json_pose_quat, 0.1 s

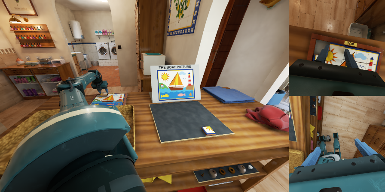R 358 -214 398, 0 0 -100, 0 -100 0, 110. L 189 893 53, 23 38 -90, 87 -49 1, 49. Base. Head 57 30. Camera 79 76 442, 47 73 -50, 84 -55 0
{"right": {"position": [0.358, -0.214, 0.398], "rotation": [0.000, -1.000, 0.000, 0.000], "gripper": 0.110}, "left": {"position": [0.189, 0.893, 0.053], "rotation": [0.111, -0.841, -0.491, -0.200], "gripper": 0.049}, "base": [0.000, 0.000, 0.000], "head": [0.994, 0.523]}

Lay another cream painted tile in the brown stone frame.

{"right": {"position": [0.357, -0.214, 0.398]}, "left": {"position": [0.189, 0.892, 0.049], "rotation": [0.110, -0.840, -0.492, -0.200], "gripper": 0.043}}
